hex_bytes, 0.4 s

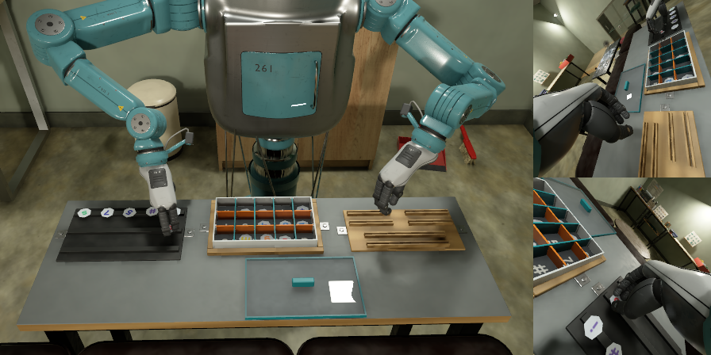R -202 757 712, 0 100 -1, 24 -1 -97, 9, tips 15 37 124, 23 59 125, 6 63 125. L 257 667 689, 0 100 0, 75 0 67, 12, tips 13 -33 124, 21 -61 125, 4 -61 125. Base. Camera 784, 1 66 75, 100 -1 0

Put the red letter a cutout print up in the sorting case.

A3A8C57157F9807658FFF800800800800800800800800800800800800800800800DDC800800800800800800800800800800800800
